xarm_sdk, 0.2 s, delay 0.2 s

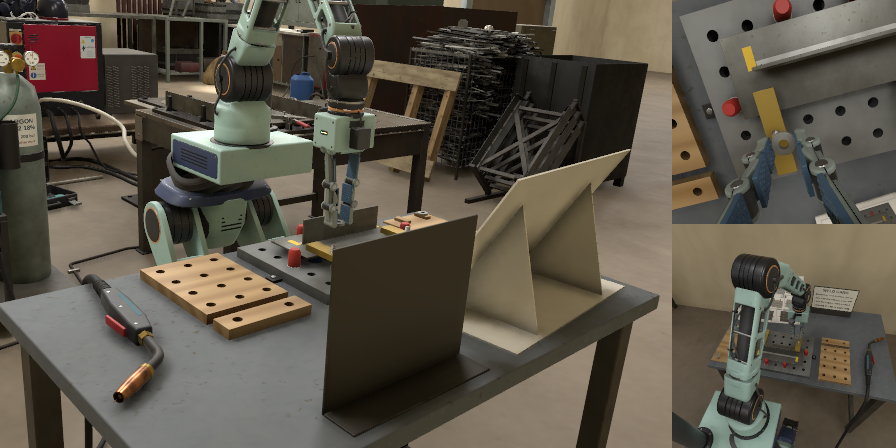R 490 -105 124, 0 1 -100, 0 100 1, 25. Base. Camera 1360 -931 488, -69 65 -31, 67 74 7
arm.set_servo_cartesian([490.4, -105.1, 124.0, 179.7, -0.1, 179.9])
arm.set_gripper_position(152)
base.move(0.0, 0.0, 0.0)

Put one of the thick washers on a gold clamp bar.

arm.set_servo_cartesian([495.9, -117.7, 95.2, 180.1, 0.3, 179.8])
arm.set_gripper_position(3)
base.move(0.2, -0.2, 0.0)
